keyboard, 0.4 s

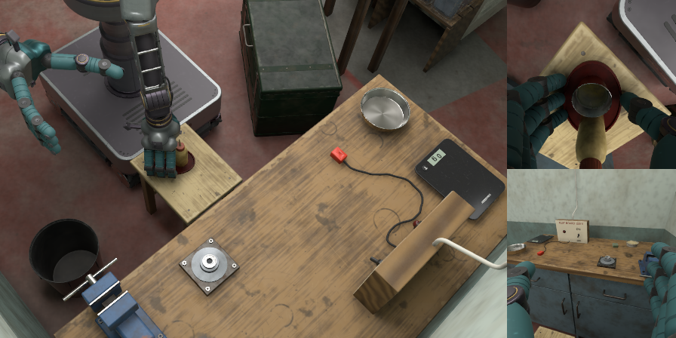R -311 1106 764, 85 7 -52, -52 0 -85, 202, tips 0 -119 232, 37 116 235, 0 116 235, -37 116 235. L -161 1721 980, 4 100 -3, 7 2 100, 100, tips 0 67 232, 37 -56 235, 0 -61 235, -37 -59 234. Camera 2173, 8 87 48, 100 -9 0

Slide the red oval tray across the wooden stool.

L> d9 s3 q15 x15
